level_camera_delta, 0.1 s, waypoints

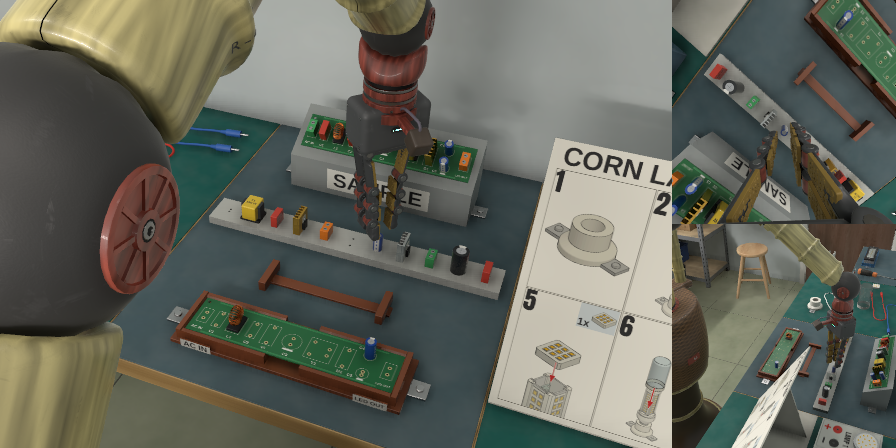R 72 591 749, 0 100 0, -91 0 -41, 20. Camera 1520, 1 63 78, 100 -2 0

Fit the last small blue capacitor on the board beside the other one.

R500510500500500500500
